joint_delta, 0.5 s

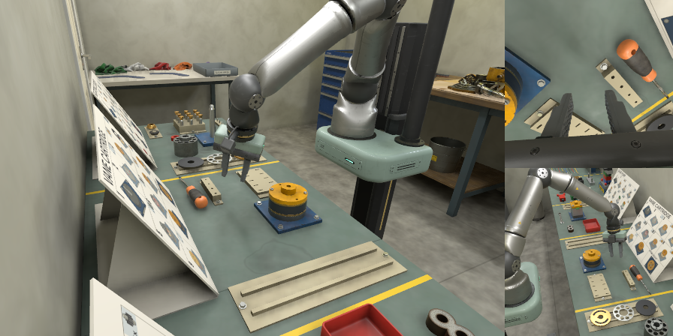R joints -55 46 -46 100 20 51 132, 539 133 99, 1 -29 -96, 79 -59 19, 38. Torso joints 515. Base. Camera 816 794 447, -40 -81 -42, -90 44 2

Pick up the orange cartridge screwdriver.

R581617537359337527251500 B500500500
